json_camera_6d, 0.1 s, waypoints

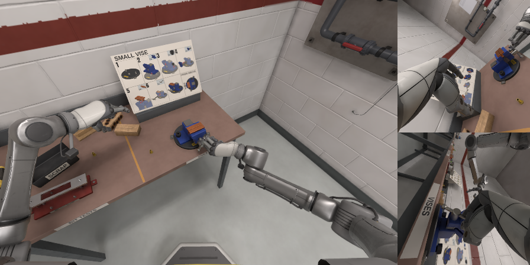R 28 30 744, -60 -50 63, -77 16 -62, 0, tips 22 48 87, 18 70 139, 7 47 80, -11 44 72. L -301 -45 612, 12 13 98, -67 74 -1, 55, tips 11 -2 134, 17 -100 135, 6 -47 80, -11 -43 71. Base. Camera 662, 0 -65 -76
{"right": {"position": [0.028, 0.030, 0.744], "rotation": [-0.205, 0.854, 0.478, -0.772, 0.158, -0.615], "gripper": 0.000, "thumb": [0.022, 0.048, 0.087], "index": [0.018, 0.070, 0.139], "middle": [0.007, 0.047, 0.080], "ring": [-0.011, 0.044, 0.072]}, "left": {"position": [-0.301, -0.045, 0.612], "rotation": [0.733, 0.658, -0.174, -0.670, 0.743, -0.015], "gripper": 0.055, "thumb": [0.011, -0.002, 0.134], "index": [0.017, -0.100, 0.135], "middle": [0.006, -0.047, 0.080], "ring": [-0.011, -0.043, 0.071]}, "base": [0.000, 0.000, 0.000]}

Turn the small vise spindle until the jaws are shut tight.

{"right": {"position": [0.028, 0.029, 0.746], "rotation": [-0.203, 0.854, 0.479, -0.774, 0.160, -0.613], "gripper": 0.000, "thumb": [0.023, 0.047, 0.087], "index": [0.021, 0.038, 0.128], "middle": [0.007, 0.047, 0.080], "ring": [-0.011, 0.043, 0.072]}, "left": {"position": [-0.300, -0.046, 0.614], "rotation": [0.730, 0.659, -0.181, -0.673, 0.739, -0.021], "gripper": 0.055, "thumb": [0.011, -0.002, 0.134], "index": [0.017, -0.100, 0.135], "middle": [0.007, -0.047, 0.080], "ring": [-0.011, -0.044, 0.070]}, "base": [0.000, 0.000, 0.000]}
